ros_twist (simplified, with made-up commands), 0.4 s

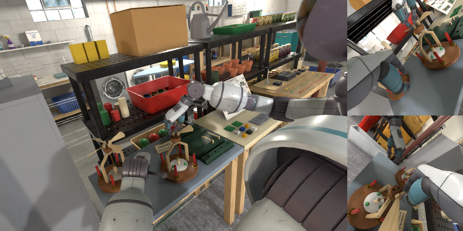R 765 61 1014, 26 5 -96, 5 100 7, 0, tips 22 46 153, 24 73 155, 9 56 79. L 662 291 928, 33 2 -94, -85 45 -28, 16, tips 21 -33 153, 23 -84 155, 9 -54 93. Base. Camera 1 453 1546, 79 -42 -46, -52 -85 -11

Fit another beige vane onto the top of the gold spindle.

right_twist: {linear: {x: -0.004, y: -0.012, z: -0.001}, angular: {x: 0.00, y: 0.01, z: -0.72}}
right_gripper: {position: 0.000}
right_thumb: {thumb_x: 0.000, thumb_y: 0.000, thumb_z: 0.000}
right_index: {index_x: 0.000, index_y: 0.000, index_z: 0.000}
right_middle: {middle_x: 0.000, middle_y: 0.000, middle_z: 0.000}
left_twist: {linear: {x: 0.000, y: 0.000, z: 0.000}, angular: {x: 0.00, y: 0.00, z: 0.00}}
left_gripper: {position: 0.016}
left_thumb: {thumb_x: 0.000, thumb_y: 0.000, thumb_z: 0.000}
left_index: {index_x: 0.000, index_y: 0.000, index_z: 0.000}
left_middle: {middle_x: 0.000, middle_y: 0.000, middle_z: 0.000}
cmd_vel: {linear: {x: 0.000, y: 0.000}, angular: {z: 0.000}}
